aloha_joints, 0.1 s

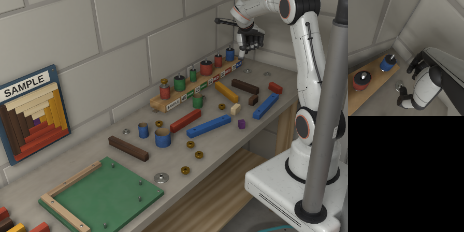R joints 19 25 89 -49 48 50, 691 -292 73, 1 0 -100, 51 -86 0, 30, tips 23 31 158, 23 101 157, 9 62 106, -14 57 94, -30 56 84. Torso joints 410. Base. Camera -517 894 832, 71 -46 -54, -57 -82 -5
[0.333, 0.429, 1.561, -0.847, 0.843, 0.871, 0.22, 0.023, 0.031, 0.158, 0.023, 0.101, 0.157, 0.009, 0.062, 0.106, -0.014, 0.057, 0.094, -0.030, 0.056, 0.084, 0.410, 0.000, 0.000, 0.000]

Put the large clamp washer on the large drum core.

[0.338, 0.440, 1.573, -0.863, 0.831, 0.909, 0.19, 0.023, 0.032, 0.157, 0.023, 0.101, 0.156, 0.008, 0.062, 0.106, -0.015, 0.057, 0.094, -0.030, 0.056, 0.085, 0.410, 0.000, 0.000, 0.000]
